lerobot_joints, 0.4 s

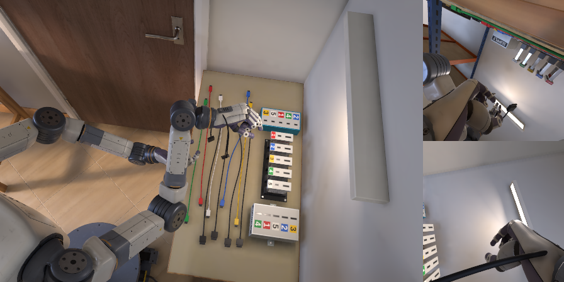R joints 48 13 -12 95 -49 -90 2, 642 -415 1152, 4 -80 -59, 78 -35 52, 8, tips 15 30 124, 15 63 125, 7 43 74, -10 40 66, -22 39 60. L joints 61 -3 -109 58 -111 -53 74, 568 -246 958, 74 -45 50, 53 85 -1, 18, tips 15 -23 124, 15 -70 126, 6 -44 74, -10 -40 66, -21 -39 60. Torso joints 701. Base. Camera 207 -480 2000, 37 17 -91, 50 -86 4
{"right_j1.pos": 47.8, "right_j2.pos": 12.8, "right_j3.pos": -11.9, "right_j4.pos": 95.4, "right_j5.pos": -49.2, "right_j6.pos": -90.0, "right_j7.pos": 2.1, "right_grip.pos": 8, "right_thumb_x.pos": 15.4, "right_thumb_y.pos": 30.2, "right_thumb_z.pos": 124.5, "right_index_x.pos": 15.2, "right_index_y.pos": 63.0, "right_index_z.pos": 125.3, "right_middle_x.pos": 6.5, "right_middle_y.pos": 43.1, "right_middle_z.pos": 73.9, "right_ring_x.pos": -10.0, "right_ring_y.pos": 40.3, "right_ring_z.pos": 65.8, "right_little_x.pos": -21.5, "right_little_y.pos": 39.0, "right_little_z.pos": 59.8, "left_j1.pos": 61.0, "left_j2.pos": -2.8, "left_j3.pos": -109.1, "left_j4.pos": 58.1, "left_j5.pos": -110.6, "left_j6.pos": -53.0, "left_j7.pos": 73.5, "left_grip.pos": 19, "left_thumb_x.pos": 15.3, "left_thumb_y.pos": -23.4, "left_thumb_z.pos": 124.1, "left_index_x.pos": 15.0, "left_index_y.pos": -69.7, "left_index_z.pos": 125.6, "left_middle_x.pos": 6.5, "left_middle_y.pos": -43.7, "left_middle_z.pos": 73.9, "left_ring_x.pos": -9.7, "left_ring_y.pos": -40.3, "left_ring_z.pos": 65.9, "left_little_x.pos": -21.4, "left_little_y.pos": -39.4, "left_little_z.pos": 59.6, "t1.pos": 701.3, "forward.pos": 0.0, "left.pos": 0.0, "turn_left.pos": 0.0}

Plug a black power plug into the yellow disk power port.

{"right_j1.pos": 47.7, "right_j2.pos": 12.8, "right_j3.pos": -11.9, "right_j4.pos": 95.4, "right_j5.pos": -49.1, "right_j6.pos": -90.0, "right_j7.pos": 2.1, "right_grip.pos": 8, "right_thumb_x.pos": 15.2, "right_thumb_y.pos": 30.2, "right_thumb_z.pos": 124.4, "right_index_x.pos": 15.7, "right_index_y.pos": 62.6, "right_index_z.pos": 124.9, "right_middle_x.pos": 6.5, "right_middle_y.pos": 43.7, "right_middle_z.pos": 73.5, "right_ring_x.pos": -10.0, "right_ring_y.pos": 40.1, "right_ring_z.pos": 65.9, "right_little_x.pos": -21.3, "right_little_y.pos": 39.0, "right_little_z.pos": 60.0, "left_j1.pos": 58.1, "left_j2.pos": -15.2, "left_j3.pos": -104.9, "left_j4.pos": 30.5, "left_j5.pos": -125.8, "left_j6.pos": -58.1, "left_j7.pos": 93.4, "left_grip.pos": 19, "left_thumb_x.pos": 15.4, "left_thumb_y.pos": -23.5, "left_thumb_z.pos": 124.1, "left_index_x.pos": 14.9, "left_index_y.pos": -69.9, "left_index_z.pos": 125.6, "left_middle_x.pos": 6.5, "left_middle_y.pos": -43.6, "left_middle_z.pos": 73.9, "left_ring_x.pos": -9.7, "left_ring_y.pos": -40.3, "left_ring_z.pos": 66.1, "left_little_x.pos": -21.0, "left_little_y.pos": -39.4, "left_little_z.pos": 58.9, "t1.pos": 702.1, "forward.pos": 0.0, "left.pos": 0.0, "turn_left.pos": 0.0}
